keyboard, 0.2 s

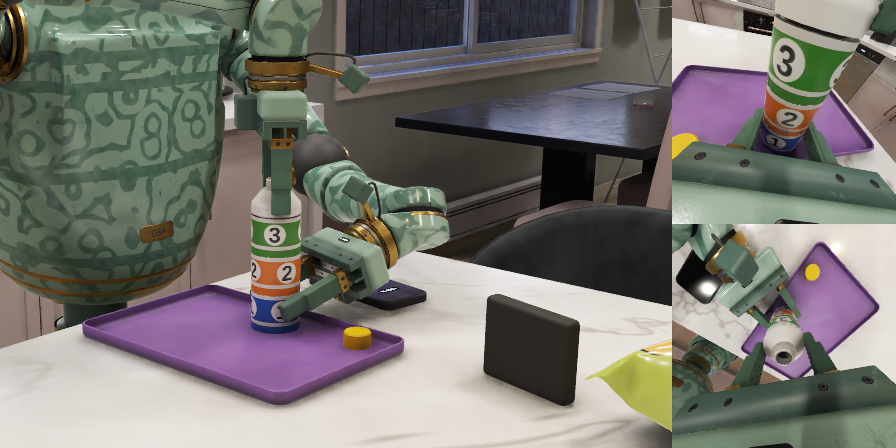R -61 268 1202, 0 100 0, 20 0 -98, 53. L -61 388 1202, -78 34 -53, -56 0 83, 53. Camera 421, 0 24 97, 100 -2 0

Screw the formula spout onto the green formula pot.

R> e24 x12 L> x13
